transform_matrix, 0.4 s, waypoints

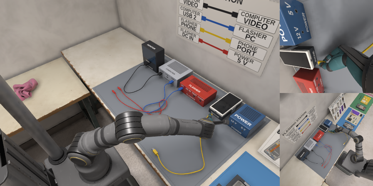R 619 -146 40, 81 57 -15, -9 -13 -99, 0, tips 18 31 105, 14 47 105, 5 38 53. Base. Camera 82 -457 796, 35 62 -70, 81 -58 -11
matrix: 0.583 -0.087 0.808 0.619 -0.811 -0.130 0.571 -0.146 0.056 -0.988 -0.146 0.040; gripper: 0.000; thumb: 0.018 0.031 0.105; index: 0.014 0.047 0.105; middle: 0.005 0.038 0.053
base: 0.000 0.000 0.000

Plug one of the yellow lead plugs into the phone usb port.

matrix: 0.574 -0.107 0.812 0.637 -0.819 -0.097 0.566 -0.146 0.018 -0.989 -0.144 0.035; thumb: 0.018 0.042 0.100; index: 0.016 0.036 0.101
